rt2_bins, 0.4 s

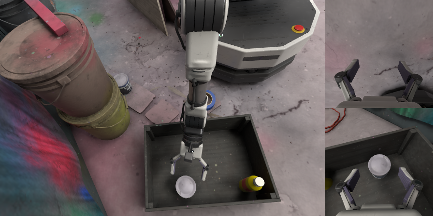R 723 -318 119, 75 -14 -64, -18 -98 0, 96. L 563 248 147, 0 0 -100, 0 -100 0, 96. Camera 808 -330 793, -47 -11 -87, -2 99 -11

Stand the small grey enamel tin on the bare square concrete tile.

0 130 128 125 128 128 128 0 128 128 128 128 128 128 0
